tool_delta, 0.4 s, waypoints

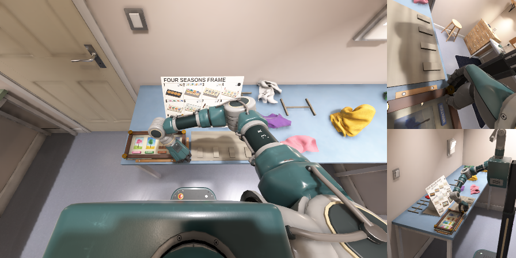R -54 665 199, 0 100 1, 77 0 -64, 30, tips 15 24 124, 24 69 126, 7 70 125, -9 40 66, -22 39 59. Base. Head 0 62. Camera 1495, 0 88 47, 100 0 0

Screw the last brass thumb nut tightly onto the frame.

R501499500500500504491t500504500i500494500m499494500r500500500l500500500 B500500500
